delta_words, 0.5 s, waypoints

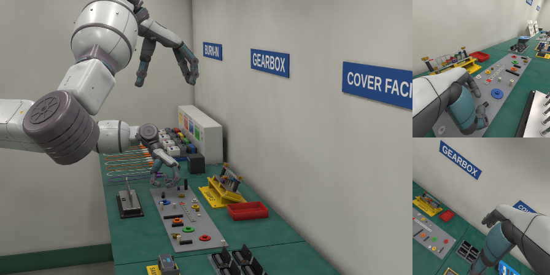R -115 151 1408, 0 100 0, 94 0 34, 119, tips 21 -14 152, 30 130 154, 6 130 155. L -189 649 1983, -17 86 -47, -94 0 34, 11, tips 24 -36 133, 26 -80 135, 9 -54 93. Base. Camera 691, -1 22 98, 100 2 0

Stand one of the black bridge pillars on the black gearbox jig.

R right 0 L left 1 down 1 away 2 tipnear 12 ccw 23 tipleft 2 open 1t500500500i500501500m500500500 B500500500
